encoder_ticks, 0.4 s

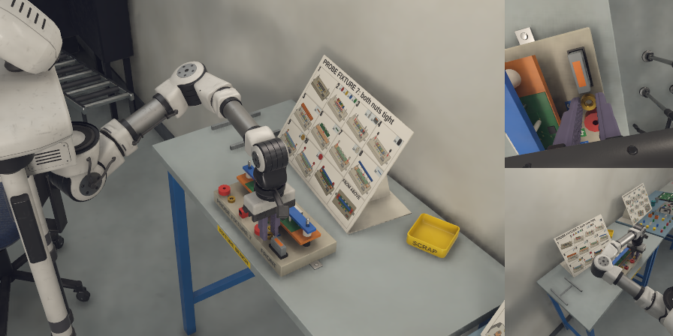R joints -24 109 85 109 71 88 -5, 624 -253 64, 0 0 -100, -99 -16 0, 19. Torso joints 536. Base. Camera 178 -1259 1097, 30 74 -61, 93 -37 0
1779,3284,3013,3288,2852,3055,1990,19,536,0,0,2048

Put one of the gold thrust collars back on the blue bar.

1850,3325,2988,3108,2813,3134,2075,0,536,0,0,2048
